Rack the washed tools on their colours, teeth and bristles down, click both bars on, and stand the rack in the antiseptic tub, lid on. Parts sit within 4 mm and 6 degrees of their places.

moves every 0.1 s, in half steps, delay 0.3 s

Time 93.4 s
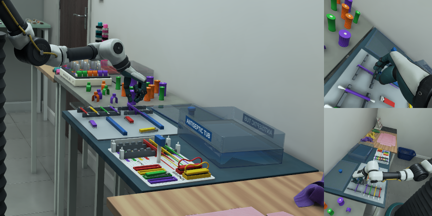C514 R481621763498600499591502541008t515535624i524558626m506558625r490540566l478539560e395570705

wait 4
R497498497
hold
R499496498
hold
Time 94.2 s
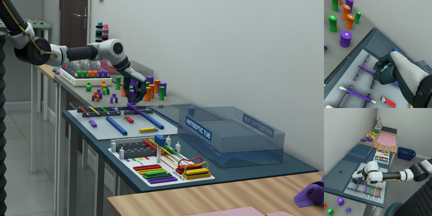C514 R481621763498600499591502541008t515535624i524558626m506558625r490540566l478539560e395570705

hold
R497502500t500498500i500502499m500502500
R497508500
R497516500i500502500
R497518500
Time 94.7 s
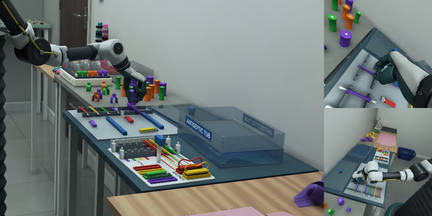C514 R481621763498600499591502541008t515535624i524558626m506558625r490540566l478539560e396570705

R497516500
R497510500
R497506500
R497502500
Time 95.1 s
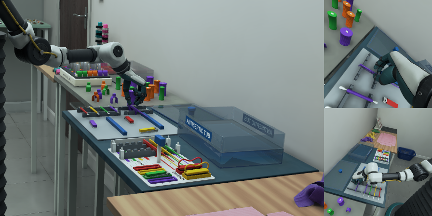C514 R481625763498600499591502541012t515533624i524560625m506560625r490540566l478539560e396570705

hold
hold
R497498500t500505500i500495500m500496500
hold
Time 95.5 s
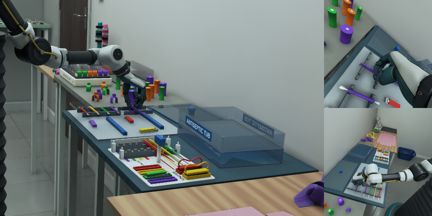C514 R481627763498600499591502541012t515533624i524560626m506560625r490540566l478539560e396570705

Rt500505500i500494500m500496500
Rt500504500i500494500m500496500
Rt500504500m500496500
R497496500t500499500i500499499m500495500
R497486500t501505498i499496498m500499499
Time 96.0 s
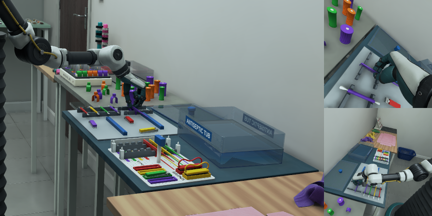C514 R481627763498600499591502541003t515538624i524555626m506556625r490540566l478539560e396570705

R499472496t501511496i498495498m500499498r500500498l501501498
R505458478t501515495i498494498m500498498r500500497
R511454451t501513496i498493498m500496498r500500497l501500497
R522456417t502511496r500500497l501500498
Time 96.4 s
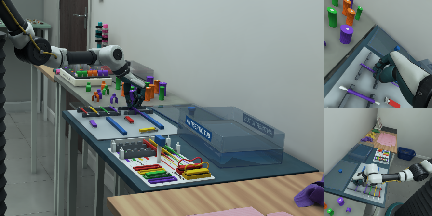C514 R481626762498600499591502541001t515537625i524553626m506554625r490540566l478539560e396570705

R532462392m499494497r500500497l500500498
R536470378r500500497l500500498
R537474375500498500500
R537476375r500501497l500501498
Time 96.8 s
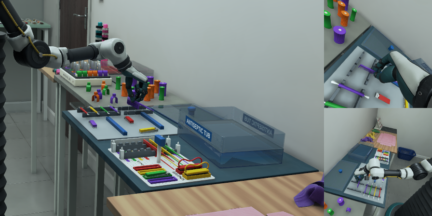C514 R484618751499600499591502541000t514540624i524553626m507555625r490540562l479540556e398574693

R538478374
R537480375r500501497l500501498
R537484375
R538486374
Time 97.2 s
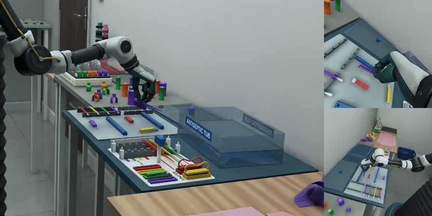C514 R491614729499600499591502542000t514539624i524553626m506555625r490540560l479540554e403574676

R538490374502498499500r500501499l500501499
R538492374
R538498374
R541502374499500498500r499501499l500500499
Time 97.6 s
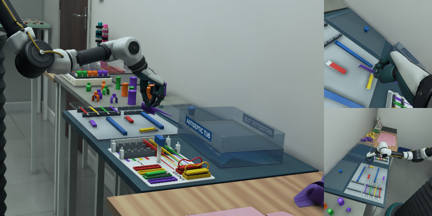C514 R500611701498600499591502542000t514539624i524553626m506555625r490541557l478541552e411564646

R539506379
R534510391
R530514408
R524520425502500499500
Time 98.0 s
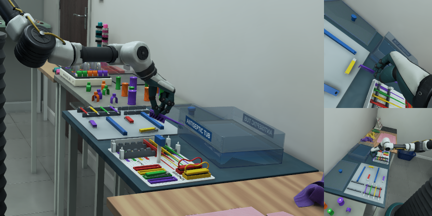C514 R507611679499600500590501543000t514539624i524553626m506555625r490542556l478542551e414554632

R518522446
R509522467
R503518485
R499508496
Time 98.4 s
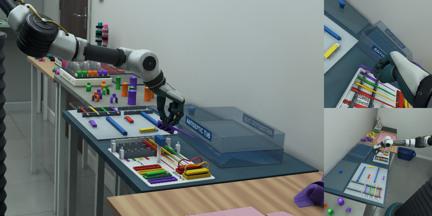C514 R514615658500600501590500543000t514539624i524553626m506555625r490543556l478542551e417547628

hold
hold
hold
hold
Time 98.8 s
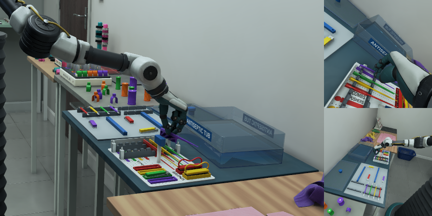C514 R515619654500600500590500543000t514539624i524553626m506555625r490543556l478542551e418548629

hold
R497496503
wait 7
R497500503502502496500
R497508500505506493500
R496520498506508492500
R496526498508510491500
R497526500506506492500
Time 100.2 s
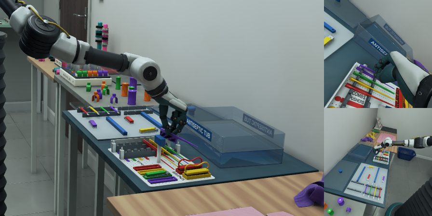C514 R516620654501600501591498542000t514539624i524553626m506555625r490543556l478542551e417549629

R497520503
R500510503502494499500
R497508503500492500500
R498502501500492500500
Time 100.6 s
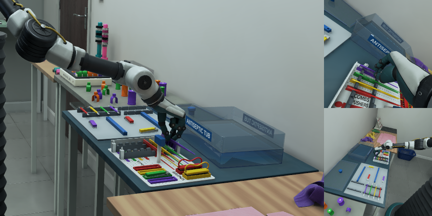C514 R516625654507600506592492538000t514539624i524553626m506555625r490543556l478542551e415552631

R497500503
hold
hold
hold
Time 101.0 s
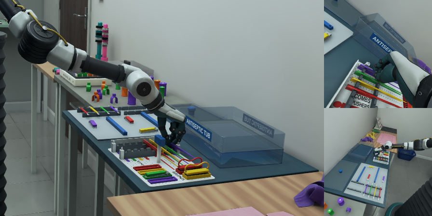C514 R516627654506600507590491542000t515539624i524553626m506554625r490543556l478542551e416552633

R494496502t500505499i499497499m500498499
R494498502t500501500i500499500m500499500
Rt500498500i500502500m500502500
R496496501t500497500i500505501m500504500
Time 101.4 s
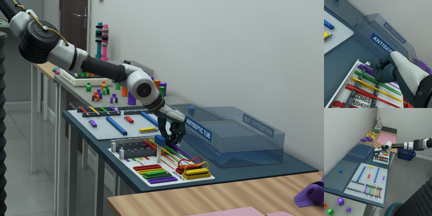C514 R516627654506600507590491542000t515539624i524553626m506554625r490543556l478542551e416552633

R496484501i500505500
R495470504m500501500r500500501l500500501
R488458520500496500500i500502499r500500503l501499504
R479454544501490502500t501500500i500501499r501497505l501499503
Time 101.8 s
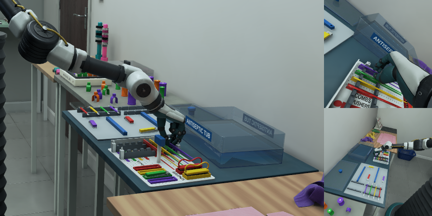C514 R516627654506600507590492542007t514536625i524557627m506558625r490543556l478542551e416552632

R465462576501486504500i500500499m500501500r500498506l501499504
R453478599501484504500r500499503
R444496614501488504500r500500502l501498503
R443502616498494504500r500500502l501498503
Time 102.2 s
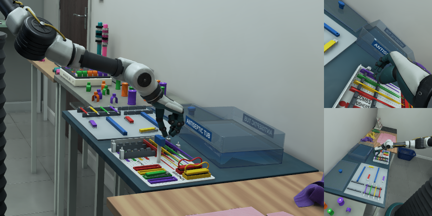C514 R512619662505600507588492547008t515535625i524559625m506558625r490540561l478541554e414549627

R444506614r500500502
R444506614497502503500r500500502l500500502
R443508616497506503500r500500502
R444508617497510503500
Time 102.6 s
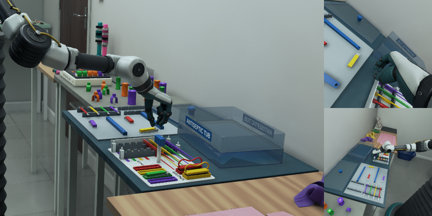C514 R503620681502600507586495551008t515535625i524559625m506559625r490540563l479539558e411555630

R443510616497512503500
R445508611497512503500
R448508600496512501500
R457506588496510501500
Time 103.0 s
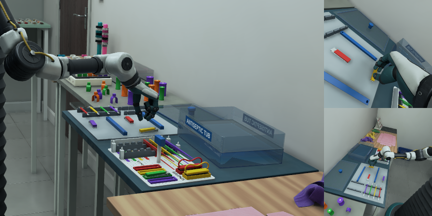C514 R492622704501600505588497547008t515535625i524559625m506559625r490540566l479539559e403569644

R464506572496508501500
R472502557496506501500
R478500539497504500500
R485500526497502500500
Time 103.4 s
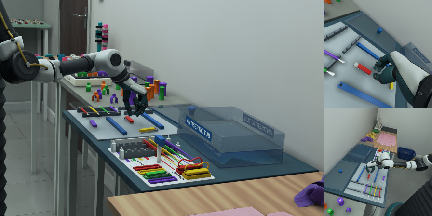C514 R482624723500600502591499541008t515535625i524559625m506559625r490540566l479539559e395578665

R492498512
hold
hold
R497498500
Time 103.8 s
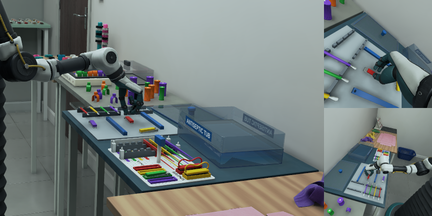C514 R479625731499600500592501538008t515535625i524559625m506559625r490540566l479539559e391580676

hold
R497498500
R499498498
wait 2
R498498501
hold
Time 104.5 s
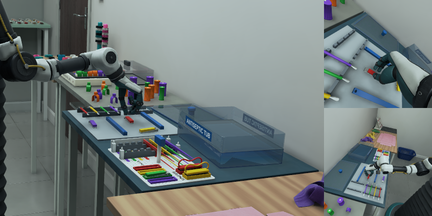C514 R479625731499600500592501538008t515535625i524559625m506559625r490540566l479539559e391580676

R498498501t500494500i500506500m501506500
R497502500t500493500i500507500m501507500
R497508500
R497516500
R498518501
R498516501
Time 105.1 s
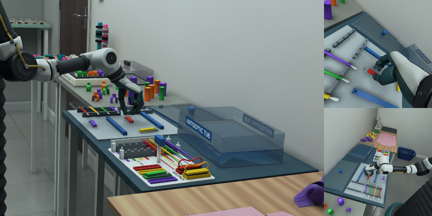C514 R479626731499600500592501538019t515530625i524564625m507564625r490540566l479539559e391580676

R498512501
R498506501
R498502501
hold
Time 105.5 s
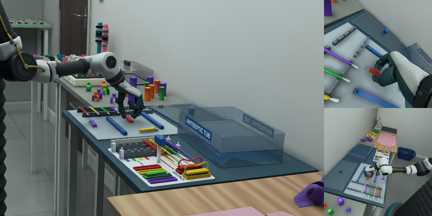C514 R479629731499600500592501538022t515529624i524566625m507565625r490540566l479539559e390580676

R497498500
hold
hold
hold
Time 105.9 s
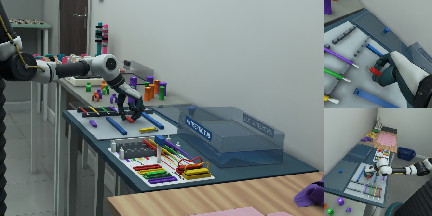C514 R479631731499600500592501538022t515529624i524566625m507565625r490540566l479539559e390580677

hold
R498496501
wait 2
R498498501502502499500t500506500i500496500m500496500
hold
Ri500495500m500496500
Rt500501499i500499500m499500500
Rt500507498i499497499m499497499r500500499
R499496498t501515495i499494498m499494497r500500497l501501498
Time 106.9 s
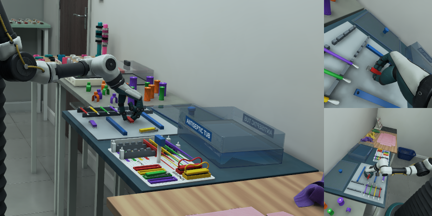C514 R479631731500600501593500537014t515533625i524562625m507562625r490540566l479539559e390580677

R499488496t502520493i499491497m500491496
R500478484497504500500i499490497m500491496r500500497l501500497
R502474459496514498500r500500497l500500498
R505474428493526498500t502517494i498491497l500500498
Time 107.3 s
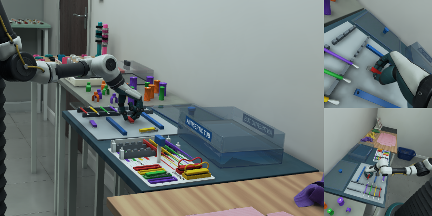C514 R479630730500600501593500537009t515537624i524561625m506561624r490540563l479540558e390580676

R506478396494538499500t502516494i498492497m499492497r500500497l500500498
R507478374494546499500t502515494l501501498
R506480364496550501500t502514495i499493497m500493497r500501497l501501498
R505480363496550501500t502513495l500501498
